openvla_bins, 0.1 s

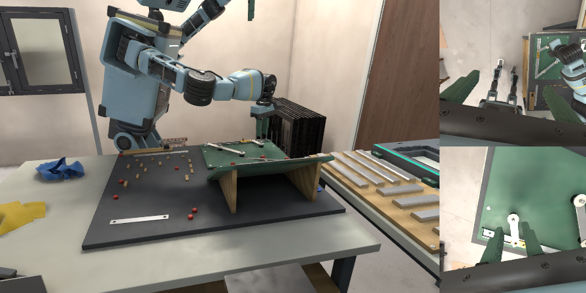R 181 -61 1081, 1 93 38, -73 26 -63, 31. L 138 -576 1123, 0 93 37, -6 37 -93, 110. Base. Camera 445, 0 -93 -38

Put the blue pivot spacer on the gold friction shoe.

128 128 128 128 128 128 73 128 128 128 128 128 128 255 136 130 128
